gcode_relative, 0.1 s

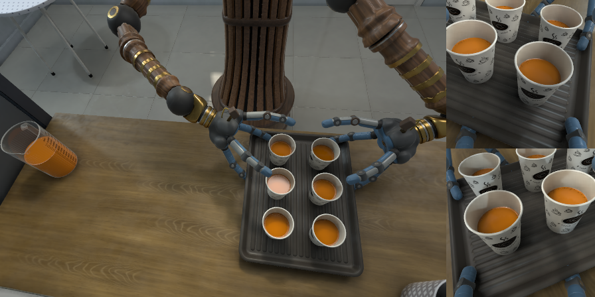R 850 93 99, 28 88 -39, 50 -47 -72, 195, tips 0 -110 179, 109 0 179, 0 107 180, -110 0 179. L 848 298 99, 28 -88 -38, -50 -47 72, 195, tips 0 110 179, 110 0 179, 0 -108 180, -110 1 179. Camera 1185 64 717, -47 -14 -87, -14 99 -8

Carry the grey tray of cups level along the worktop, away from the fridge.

T1 G91 G1 X-0.2 Y-1.5 Z-1.6 A0.0 B0.0 C0.0 S181.4
T1 M100 (middle) 0.1 1.3 -0.2
T2 G91 G1 X-0.4 Y1.5 Z-1.3 A0.0 B0.0 C0.0 S182.3
T2 M100 (middle) 1.1 -1.2 -0.2
